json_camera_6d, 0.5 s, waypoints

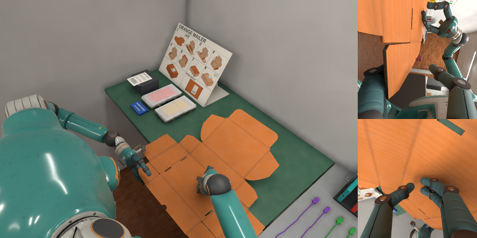R 97 232 926, -7 17 98, -33 93 -18, 12, tips 0 -15 146, 12 14 147, -12 14 147. L -120 224 937, 69 60 -41, 13 -65 -75, 47, tips 0 33 146, 12 -31 146, -12 -32 146. Base. Camera 840, 2 -71 -70
{"right": {"position": [0.097, 0.232, 0.926], "rotation": [0.941, 0.338, 0.009, -0.331, 0.926, -0.180], "gripper": 0.012, "thumb": [0.000, -0.015, 0.146], "index": [0.012, 0.014, 0.147], "middle": [-0.012, 0.014, 0.147]}, "left": {"position": [-0.120, 0.224, 0.937], "rotation": [0.714, -0.465, 0.524, 0.126, -0.650, -0.749], "gripper": 0.047, "thumb": [0.000, 0.033, 0.146], "index": [0.012, -0.031, 0.146], "middle": [-0.012, -0.032, 0.146]}, "base": [0.000, 0.000, 0.000]}

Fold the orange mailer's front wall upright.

{"right": {"position": [0.097, 0.242, 0.931], "rotation": [0.938, 0.346, 0.013, -0.338, 0.922, -0.190], "gripper": 0.025, "thumb": [0.000, -0.015, 0.146], "index": [0.012, 0.040, 0.152], "middle": [-0.012, 0.014, 0.146]}, "left": {"position": [-0.091, 0.189, 0.926], "rotation": [0.431, 0.058, 0.900, 0.637, -0.727, -0.258], "gripper": 0.037, "thumb": [0.000, 0.033, 0.146], "index": [0.012, -0.032, 0.146], "middle": [-0.012, -0.031, 0.146]}, "base": [0.000, 0.000, 0.000]}
